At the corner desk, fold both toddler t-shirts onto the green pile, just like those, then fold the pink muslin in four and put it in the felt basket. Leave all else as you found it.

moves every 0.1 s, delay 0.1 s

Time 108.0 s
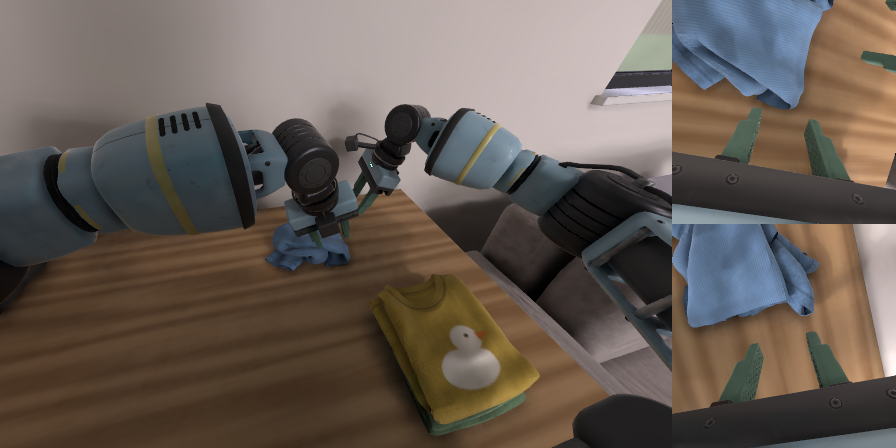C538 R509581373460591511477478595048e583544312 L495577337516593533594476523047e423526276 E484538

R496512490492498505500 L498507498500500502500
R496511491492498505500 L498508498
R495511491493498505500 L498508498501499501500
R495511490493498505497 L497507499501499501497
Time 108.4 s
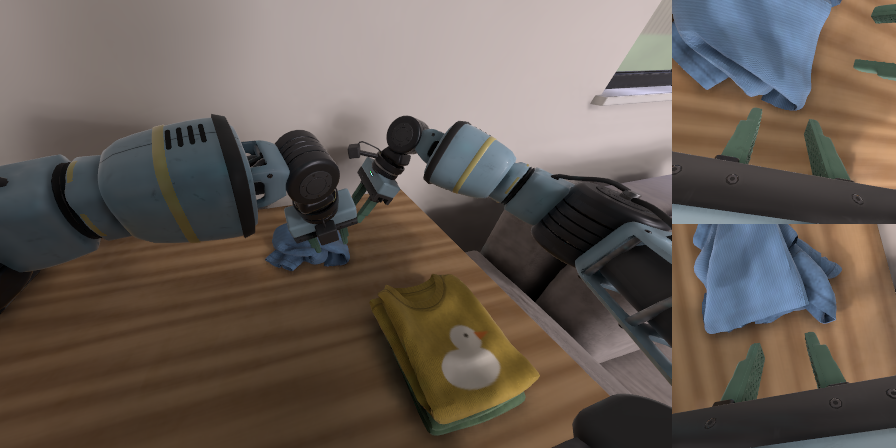C538 R507585368453588500475487596045e583548312 L494581336514593533595478523047e422527276 E484538

R495511490493499505500 L498507499501500501500
R495511491493499504500 L498507499501500501500e500498500
R496512490493498504500 L497507498
R496510490493498505500 L497507498500500501500
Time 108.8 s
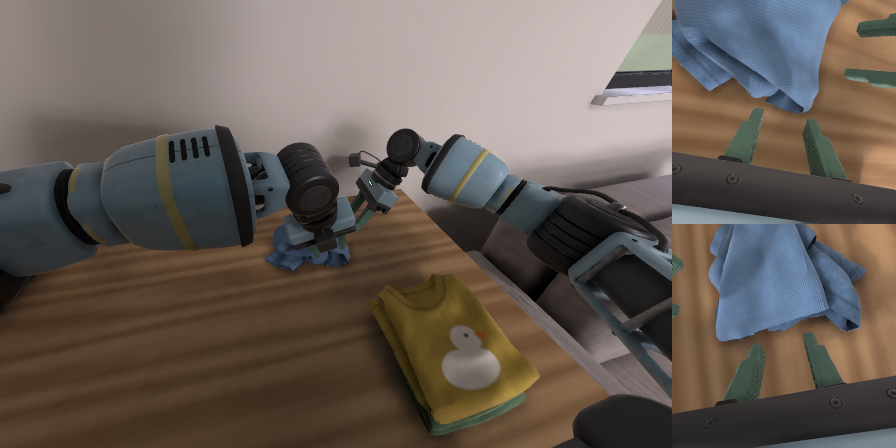C538 R505590364448585489474496596042e583552311 L493584336512593535595479524044e422527276 E484538

R498506495 L499505499500500501500
R499502499
hold
hold
hold
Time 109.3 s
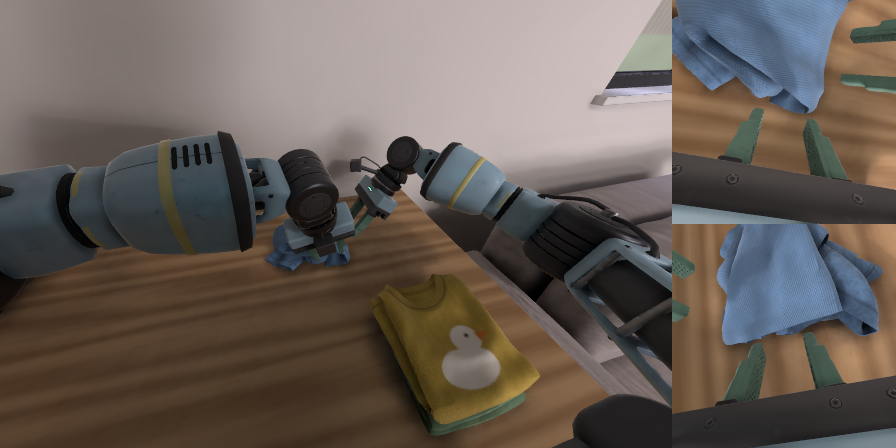C538 R504593362445582485473500596042e583555311 L493585336511593535595480524044e421528276 E484538

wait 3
L499503501501504503500
L499506501503507506496
L499508501503509507500
L500508501503509508495
